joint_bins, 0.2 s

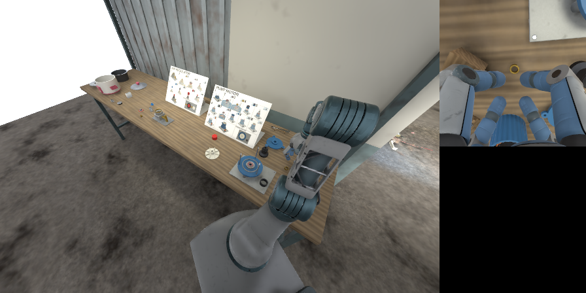R joints 75 -22 8 119 0 52 -34, 297 -418 120, 0 0 -100, 94 -33 0, 35, tips 0 -27 157, 27 0 157, 0 27 157, -27 0 158. Torso joints 582. Base. Camera 12 132 733, 62 -27 -74, -39 -92 0

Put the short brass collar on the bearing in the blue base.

127 129 140 132 128 113 128 56 128 128 128 128 128 128 128 128 128 128 128 128 128 128 128 128
